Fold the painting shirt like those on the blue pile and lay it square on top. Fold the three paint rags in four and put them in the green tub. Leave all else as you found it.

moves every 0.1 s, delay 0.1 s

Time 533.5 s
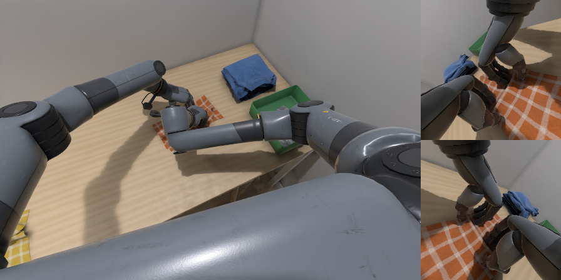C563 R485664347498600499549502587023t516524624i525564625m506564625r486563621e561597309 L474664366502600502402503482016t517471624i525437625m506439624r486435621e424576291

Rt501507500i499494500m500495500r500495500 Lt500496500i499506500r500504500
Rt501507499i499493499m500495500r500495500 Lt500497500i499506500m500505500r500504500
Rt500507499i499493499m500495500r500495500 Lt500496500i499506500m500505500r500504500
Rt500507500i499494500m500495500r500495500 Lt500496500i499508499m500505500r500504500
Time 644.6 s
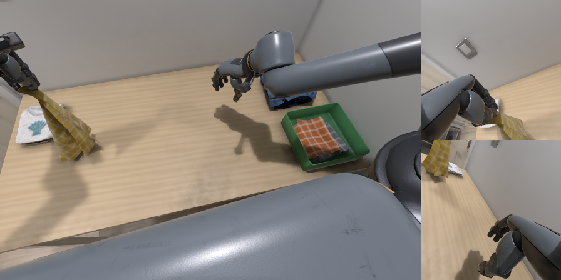C563 R515620351500600500428500569055t517511623i527582625m506582625r484583621e609536301 L397586332497600505552506415000t516460623i524452624m506448625r487452621e377530224

L524481519502511501500t504475489i499514493m500511495
L524481517502511501500
L525482515502511501500
L526484513502510501500
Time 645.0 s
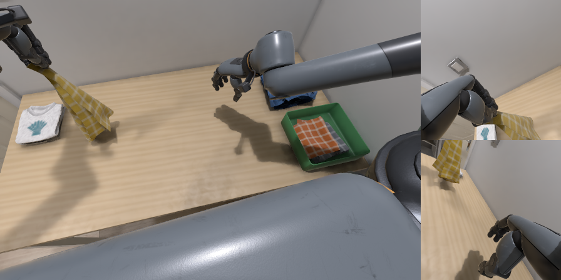C563 R515620351500600500428500569055t517511623i527582625m506582625r484583621e609536301 L408577341497600509536509407000t516461623i523453624m506448625r487452621e376531233

L527485510503510501500
L527485507503511500500
L528486504503512500500
L529488503503511500500e502496508
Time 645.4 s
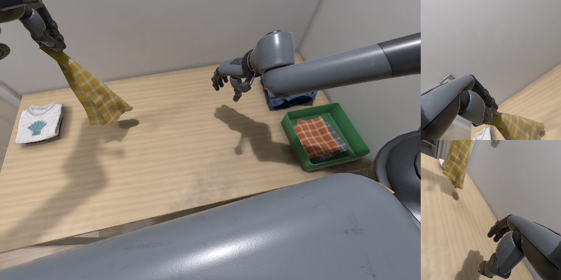C563 R515620351500600500428500569055t517511623i527582625m506582625r484583621e609536301 L418571345497599512523513404000t516461623i523453624m506448625r487452621e377531237

L528490503503511500500
L527491503503510500500
L526492502502510500500
L524492502502509500500
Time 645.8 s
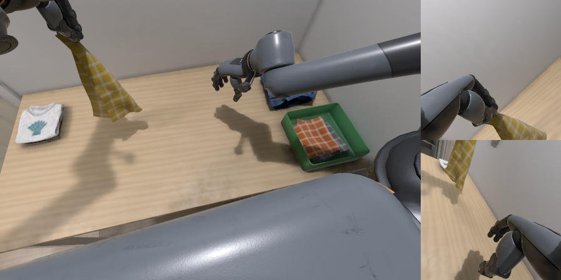C563 R515621351500600500428500569055t517511623i527582625m506582625r484583621e609536301 L432566347499598517505517402000t516461623i523453624m506448625r487452621e378530242

L522493501502508500500
L519495501502506500500
L517496500501505499500
L513497500501505499500
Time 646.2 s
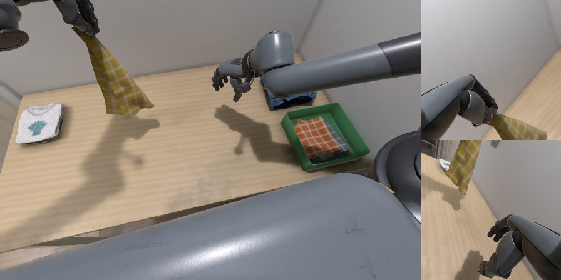C563 R515621351500600500428500569055t517511623i527582625m506582625r484583621e609536301 L440564348501598520495520402000t516461623i523453624m506448625r487452621e378530245

L510498500501504500500
L505499500
hold
hold
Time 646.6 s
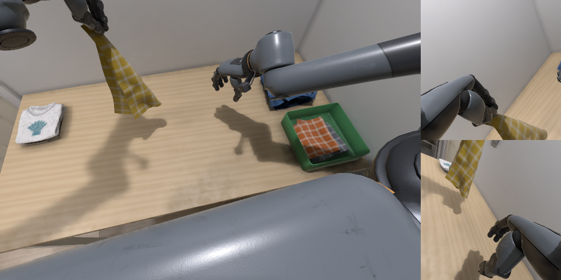C563 R515621351500600500428500569055t517511623i527582625m506582625r484583621e609536301 L445563348502598521490521403000t516461623i523453624m506448625r487452621e379531247

hold
hold
hold
hold
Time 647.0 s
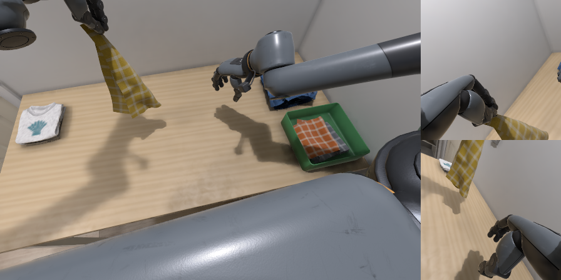C563 R515621351500600500428500569055t517511623i527582625m506582625r484583621e609536301 L445563348502598521490521403000t516461623i523453624m506448625r487452621e379531247

hold
hold
hold
hold
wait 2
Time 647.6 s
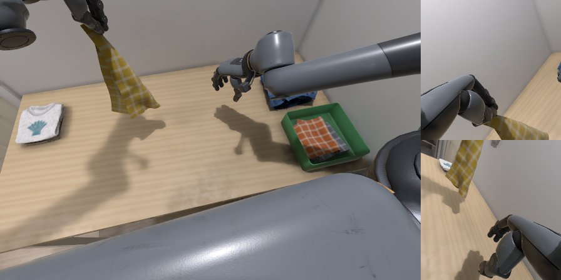C563 R515621351500600500428500569055t517511623i527582625m506582625r484583621e609536301 L445563348502598521491521403000t516461623i523453624m506448625r487452621e379531247

hold
hold
hold
hold
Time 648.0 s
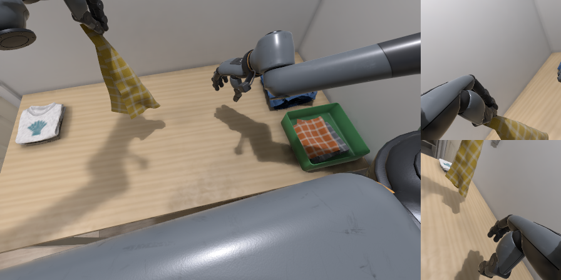C563 R515621351500600500428500569055t517511623i527582625m506582625r484583621e609536301 L445563348502598521491521403000t516461623i523453624m506448625r487452621e379531247

hold
hold
hold
hold
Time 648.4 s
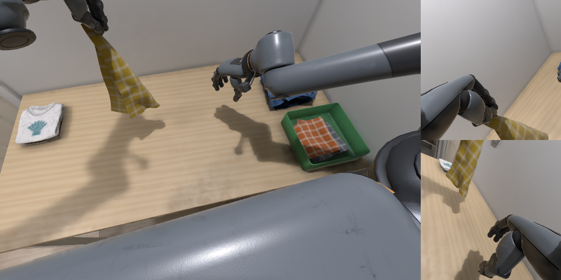C563 R515621351500600500428500569055t517511623i527582625m506582625r484583621e609536301 L445563348502598521491521403000t516461623i523453624m506448625r487452621e379531247

hold
hold
hold
hold
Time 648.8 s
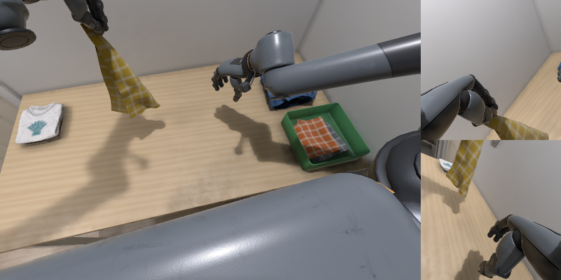C563 R515621351500600500428500569055t517511623i527582625m506582625r484583621e609536301 L445563348502598521491521403000t516461623i523453624m506448625r487452621e379531247

hold
hold
hold
hold
